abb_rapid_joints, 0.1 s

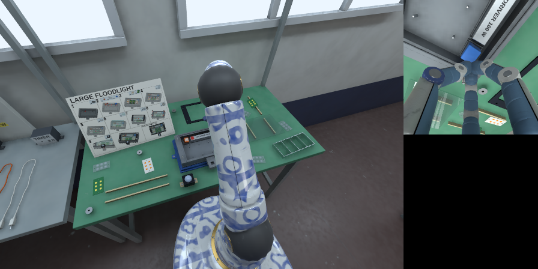R joints -4 39 -24 92 19 54 -28, 551 -116 901, -1 0 -100, 100 1 -1, 0, tips 0 -5 146, 5 4 145, -5 4 147. Torso joints 518. Base. Camera 14 129 1537, 61 -19 -77, -29 -96 0
MoveAbsJ [-3.7,39.2,-24.5,91.6,19.0,53.9,-28.0], vmax, fine, tool0;
g_MoveTo 0.0;
Set_thumb [0.0,-5.1,146.1];
Set_index [5.3,4.2,145.2];
Set_middle [-5.1,3.8,147.0];
Set_torso [517.6];
Set_base [0.0,0.0,0.0];

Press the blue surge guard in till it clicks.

MoveAbsJ [-3.8,39.8,-24.1,92.4,19.4,52.3,-28.1], vmax, fine, tool0;
Set_thumb [0.0,-2.6,143.6];
Set_index [4.4,2.2,143.3];
Set_middle [0.9,1.8,143.5];
Set_base [0.1,-0.1,0.0];
